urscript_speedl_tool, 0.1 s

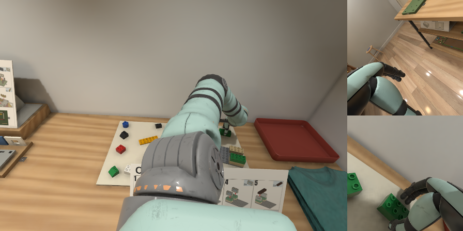R 315 609 662, 0 100 0, 28 0 96, 42, tips 13 12 104, 20 67 105, 5 66 105. L -297 524 -211, 5 100 0, 99 -5 -11, 81, tips 13 10 103, 18 -89 104, 3 -89 105. Base. Head -84 38. Camera 1446, 4 62 78, 100 -6 0

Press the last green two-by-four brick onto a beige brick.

speedl(in_tool([0.002, -0.004, 0.017, 0.00, 0.00, 0.00]), a=5) # right
rq_move(153) # right
set_thumb([0.000, 0.000, 0.000]) # right
set_index([0.000, 0.000, 0.000]) # right
set_middle([0.000, -0.009, 0.008]) # right
speedl(in_tool([0.000, 0.000, 0.000, 0.00, 0.00, 0.00]), a=5) # left
rq_move(0) # left
set_thumb([0.000, 0.000, 0.000]) # left
set_index([0.000, 0.000, 0.000]) # left
set_middle([0.000, 0.000, 0.000]) # left
set_base([0.000, 0.000, 0.00])
set_head([0.00, 0.00])
